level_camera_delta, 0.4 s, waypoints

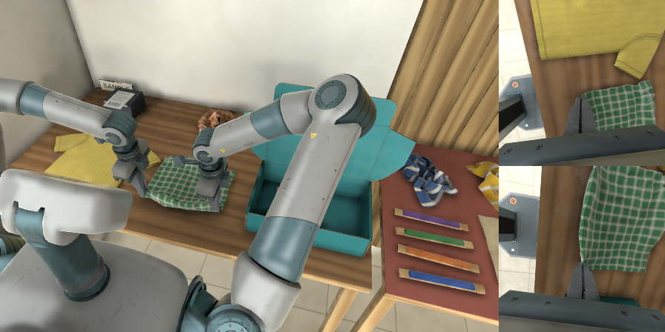R -73 794 627, 2 100 8, 24 -8 97, 2. L -306 794 683, 2 100 7, 24 -7 97, 2. Base. Camera 840, 2 70 71, 100 -3 0

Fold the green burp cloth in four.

R499529497491500502499 L499528497491500502499 B500500500
